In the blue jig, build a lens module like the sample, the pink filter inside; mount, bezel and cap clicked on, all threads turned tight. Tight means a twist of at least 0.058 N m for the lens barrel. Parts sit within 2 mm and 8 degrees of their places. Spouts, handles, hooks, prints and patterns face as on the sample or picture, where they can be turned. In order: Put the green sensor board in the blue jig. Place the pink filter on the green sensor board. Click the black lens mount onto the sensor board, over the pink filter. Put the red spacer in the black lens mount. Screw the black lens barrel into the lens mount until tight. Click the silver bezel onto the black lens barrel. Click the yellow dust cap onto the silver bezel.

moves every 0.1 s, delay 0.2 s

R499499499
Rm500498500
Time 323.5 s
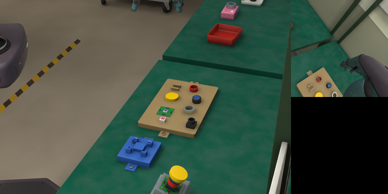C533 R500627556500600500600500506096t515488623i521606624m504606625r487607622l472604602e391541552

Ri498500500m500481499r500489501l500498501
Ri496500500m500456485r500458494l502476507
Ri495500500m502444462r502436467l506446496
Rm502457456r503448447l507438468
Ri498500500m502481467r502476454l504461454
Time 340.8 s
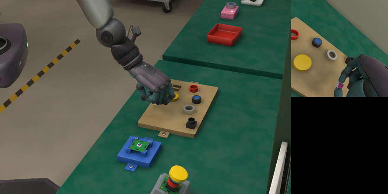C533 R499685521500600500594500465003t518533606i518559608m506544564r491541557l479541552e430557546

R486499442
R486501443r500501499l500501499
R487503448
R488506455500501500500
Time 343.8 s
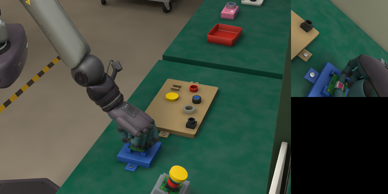C533 R488690484500600500594500466004t518533606i518559608m506545563r490543556l478542551e416564506

Rt500492502i499508500m500499505r500499504l500498503
Rt500497500i499508500m500498507l501497505
Ri499507500m500498508r500499507l500499503
Rm500500506r500499505l501499505
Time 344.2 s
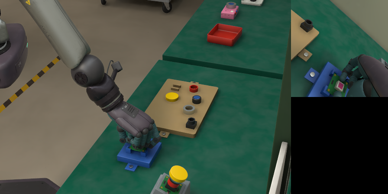C533 R488690484500600500594500466013t518526607i518565607m506544565r490541558l478541552e416564506

Ri500502500m500501505r500499506l501499505
Rt499503500i500497500m500501502r500500502l501499504
Rt500505499i501494499m500501498r500501498l500500499
Rt500506498i501493498m500500497r500500497l501500497
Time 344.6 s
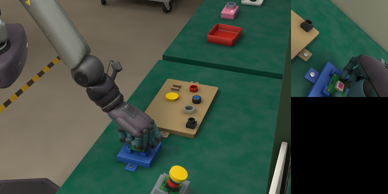C533 R488690484500600500594500466015t518527606i517570607m506543573r490540565l479539558e416564506

R499497501m500500497r500500497l501500497
R499493501t500496501i500502501m500500503r500500502l500500502
R499489500m500500502r500500502l500500502
R499486500i499503502m500500502
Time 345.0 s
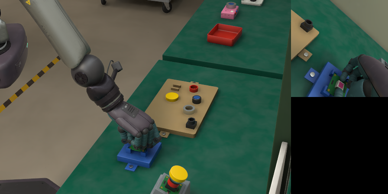C533 R488690484500600500594500466006t518533604i518563605m507544570r490540562l479539556e416564506

R499485500m500500502r500500502l500500502
R499485501
R499487500l500500501
R499490501
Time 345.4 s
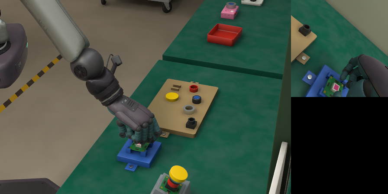C533 R488685484500600500594500466013t518527606i517566607m507543574r490540565l479539559e413562507

hold
hold
hold
hold
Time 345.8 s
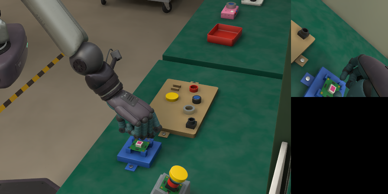C533 R488682484500600500594500466013t518527606i517566608m507543575r490540566l479539560e411560508

Rt500498504i500504506m499500503
Rt501490513i499515515m499503519
Rt501477518i500530517m498522542
Rt497467513i506533510m500555546
Rt498472505m501553531
Rt498483499i506509499m502537510
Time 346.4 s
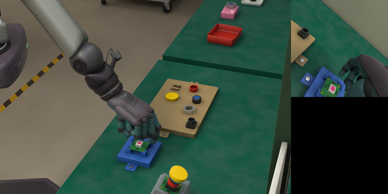C533 R488682484500600500594500466044t519512622i516590625m505552606r490540566l479539560e411560508

Rt499493498i503503499m501518499
Rt499497499m500510499
hold
hold
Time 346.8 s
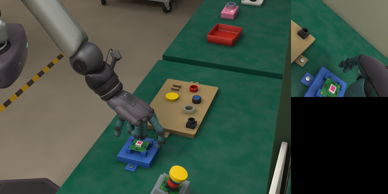C533 R488682484500600500594500466096t516489623i524605624m506602625r490540566l479539560e411560508

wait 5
R504497505t500510501i500492501m500494500
R511494510500501499500t500517501i500484501m500488500
R521493518499501498500i500485501m500488500
R529493525499502498500t500513500i500488500m500488500
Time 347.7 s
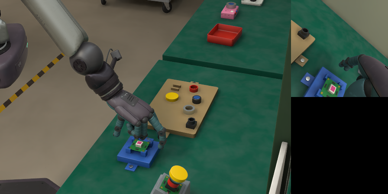C533 R489682484500600500594500466096t515490623i524604625m506605625r490540566l479539560e411560508

R536494531499502498500t500514500i500488500m500488500
R540494535499503497500t500515500i500488500m500488500
R542496536499503497500t500514500i500488500m500488500
R542497536499503497500t500510500i500488500m500488500
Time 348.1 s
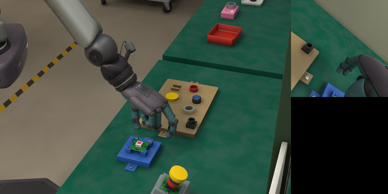C533 R499680492502600499593498464064t515509624i524586625m506589625r490540566l479539560e420559518

R538499532499502497500t500502500i500495500m500488500
R532501528499502497500t500501500i500495500m500495500
R522505520499502498500t500502500m500495500
R515506514m500500499
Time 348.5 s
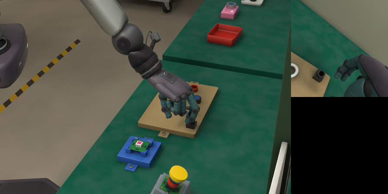C533 R515679504505600498592494461036t515522624i524572625m506574625r490540566l479539560e433561534

R507505507499501499500m500498500
Rt500503500i500498500m500498500
Rt499500500i499500500m500499501
Ri499500500
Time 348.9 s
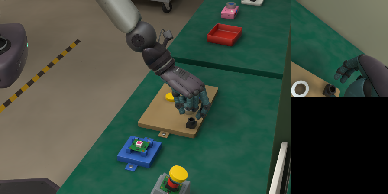C533 R522681509507600497591493459032t515524624i524570625m506571625r490540566l479539560e439565542

Rt500499500i500501500
hold
hold
R499500499
R499500498
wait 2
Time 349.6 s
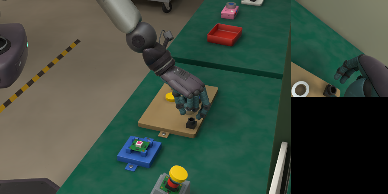C533 R522681510507600497591492459031t515524624i524570625m506570626r490540566l479539560e439565543

hold
R499502500
R499505500
R499508500
R499509500
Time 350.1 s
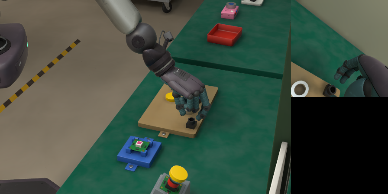C533 R522682509507600497591492459031t515524624i524570625m506570626r490540566l479539560e439565543

R499508500
R499506500
R499504500
R499503500
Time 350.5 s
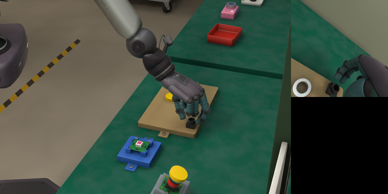C533 R522685509507600497591492459031t515524624i524570625m506570626r490540566l479539560e441567543

hold
hold
hold
Rt500505500i500495500m500494500
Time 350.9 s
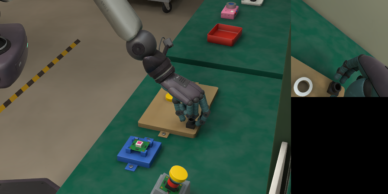C533 R522686509507600497591492459031t515524624i524570625m506570626r490540566l479539560e442568543

hold
Rt500505500i500495500m500494500
Rt500504500i500494500m500494500
Rt500504500i500495500m500494500
Rt500504500i500494500m500494500
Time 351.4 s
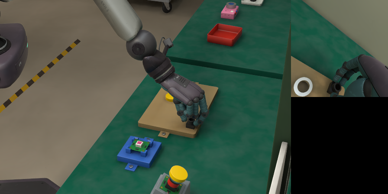C533 R522686509507600497591492459020t515529624i524564625m506564626r490540566l479539560e442568543

Rt500499500i500494500m500499499
Ri500494500
Rt500505499i499498499m500496498
Rt501513497i499497498m500494498r500500498l500500498
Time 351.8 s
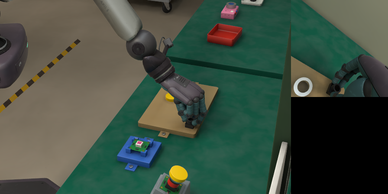C533 R522686509507600497591492459015t515530625i524558626m506560626r490540566l479539560e442568543

R499499500r500500497l501500497
R499494500t501514496i499496498m500494498
R499488499i499494498m500493497r500500497l501501497
R496484497r500500497
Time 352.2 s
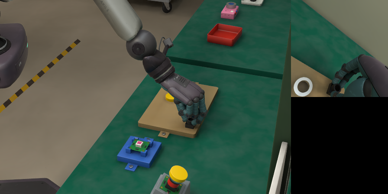C533 R522686509507600497591492459012t515532624i524558625m506559625r490540564l479539558e442568543

R491483493t501513496m500492497l500500498
R481484486r500500497l500500498
R471485478500499500500
R462488470500498500500r499500497l500501498
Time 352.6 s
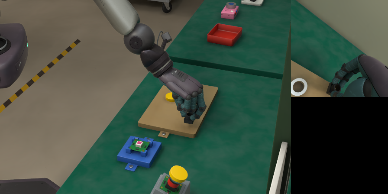C533 R520681508507600497591492459011t515532624i524558625m506559625r491540561l479540555e439565542

R456490466t501514496m499491496r499501498l500501498
R454493464501498500500
R454496465501497500500r500501499l500501498
R459499468t501515495r500501499
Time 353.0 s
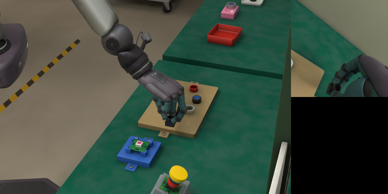C533 R506677498507600496592492461011t515532624i524558625m506559626r490541558l479541552e428559531

R464502473500498500500i498494498r500501499l500501499
R474505480m500491496r500501499
R482508487500499500500t501515495i498493498r500501499
R491506494
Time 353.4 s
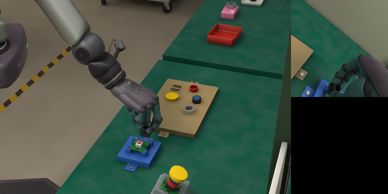C533 R491677487508600497593492464011t515533624i524558625m506559625r490542557l478542551e413556517

Rt501516495m499490496r500501499
Ri499493497m499490495
R499500500t502517494
hold
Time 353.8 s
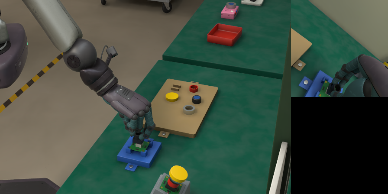C533 R488679485508600497593492464011t515532624i524558626m506558625r490543556l478542551e410557512

hold
hold
hold
hold
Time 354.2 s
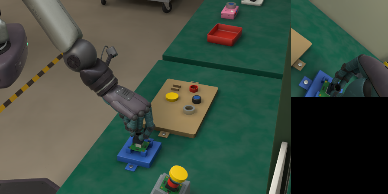C533 R488679485508600497593492464011t516533624i524558625m506558625r490543556l478542551e410558512

R499499501
hold
hold
R499499501t500516495
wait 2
R499502501498502501500
R500503501497503501500
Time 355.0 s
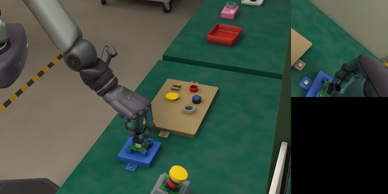C533 R488679485508600497593492464011t515532624i524558625m506558625r490543556l478542551e410557512

R501504501497503500500
R500504500
R499505499499501500500
R499504500
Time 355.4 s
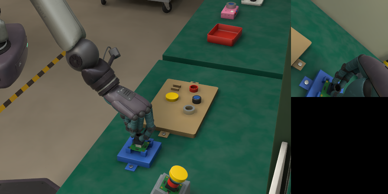C533 R488680485507600494592492462011t515532624i524558625m506558625r490543556l478542551e415557517

R499503500
R499503500
hold
hold
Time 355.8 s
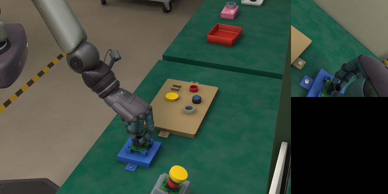C533 R488682485506600494592492461011t515532624i524558625m506558625r490543556l478542551e417558517

hold
R499502501
R498505501
R498507501
R497510501
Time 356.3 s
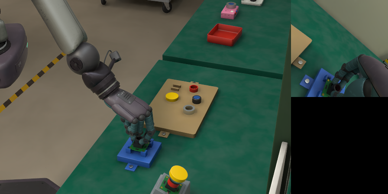C533 R488682485507600494592492461011t515532624i524558625m506558625r490543556l478542551e418558517

R497513502
R496515502
R496516502t502518494i498493497m500492497
R496518502
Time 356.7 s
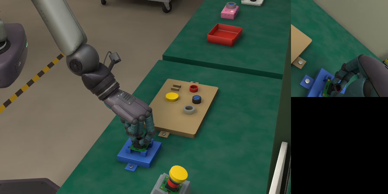C533 R488683485508599493592490461011t515532624i524557625m505558624r490543556l478542551e419559517

R496518502
R496517502
R497513501
R497507501
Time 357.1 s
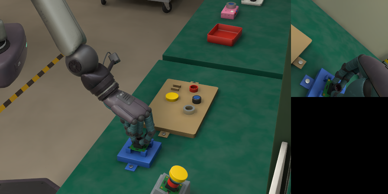C533 R488683485509599493592489461011t515533624i524558624m505558624r490543556l478542551e419559517

R498502500
R499499500
R499498500
hold
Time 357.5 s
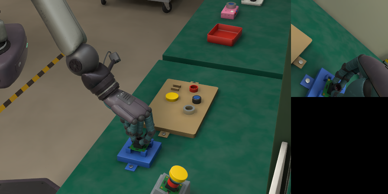C533 R488683485507600493592491461011t515533624i524558625m506559624r490543556l478542551e418559517

hold
hold
hold
Rt500508498i499496499m500495498
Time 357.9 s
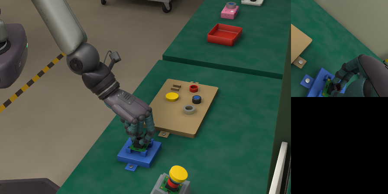C533 R488683485506600494592492461011t515533624i524558625m506559625r490543556l478542551e418558517

Rt500501500i500499500m500499500
Rt500498500i500502500m500502500
Rt500496500i500504500m500504500
Rt500490500i500512500m500512500r500499502l500499501
Rt500489500i500513500m500514500r500498506l501497503
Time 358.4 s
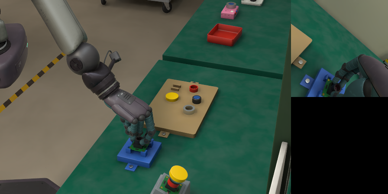C533 R488683485506600494592492461015t515531624i524560625m506561625r490543556l478542551e418558517

Rt500493500i500509500m500509500r500499504l501498505
Rr500497504
Rm501499500r500499505l500500502
Rl500500502
